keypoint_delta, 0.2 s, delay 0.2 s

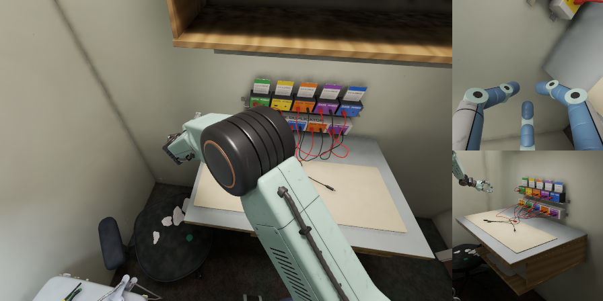R -105 533 594, 15 41 90, -6 91 -40, 27, tips 0 -22 147, 18 11 147, -18 11 147. Base. Head 8 50. Camera 1554, 0 77 64, 100 0 0

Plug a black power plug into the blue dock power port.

R531498480515515491513499497t500504499i496498499m504498499 B500500500
